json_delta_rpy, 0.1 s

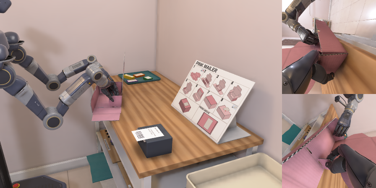R 571 -72 903, 41 -13 -90, 26 96 -2, 0, tips 14 42 123, 21 54 126, 7 53 125, -12 52 121, -28 48 109. L 625 150 884, 64 -20 -74, 27 96 -3, 26, tips 14 -26 124, 22 -68 126, 4 -67 125, -12 -68 122, -27 -70 109. Base. Camera 300 -1234 1419, 33 86 -38, 93 -36 0

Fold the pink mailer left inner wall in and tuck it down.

{"right": {"middle": {"middle_x": -0.5, "middle_y": 1.1, "middle_z": 1.1}, "little": {"little_x": 1.2, "little_y": -0.6, "little_z": 0.0}}}
